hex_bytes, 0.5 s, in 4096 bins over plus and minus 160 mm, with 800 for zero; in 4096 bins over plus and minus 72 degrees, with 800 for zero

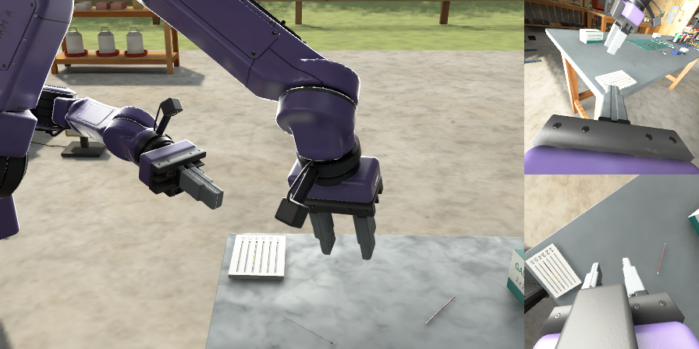R 104 354 602, 23 94 25, 90 -11 -42, 40. L -76 360 749, 71 25 -66, -69 0 -73, 0. Camera 411, 0 40 92, 100 1 0

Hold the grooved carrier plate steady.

7AAC2180F7BF97E973921800800800800800800FFF
